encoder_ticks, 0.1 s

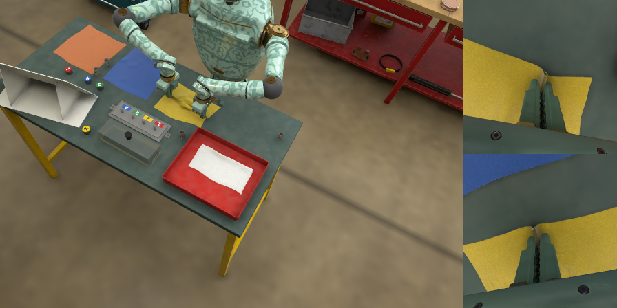R joints 105 33 -104 113 116 -93 25, 447 -117 864, 0 0 -100, -99 12 0, 3. L joints 107 26 -105 104 120 -92 11, 471 85 866, -2 0 -100, 100 -6 -2, 3. Torso joints 246. Base. Camera 1402 584 2271, -49 -17 -85, -46 88 9
3245,2426,866,3339,3365,988,2329,3,3261,2340,853,3231,3409,1004,2172,3,246,0,0,2048

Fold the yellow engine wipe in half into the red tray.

3244,2426,865,3338,3366,989,2327,1,3263,2340,854,3231,3410,1004,2172,2,246,0,0,2048
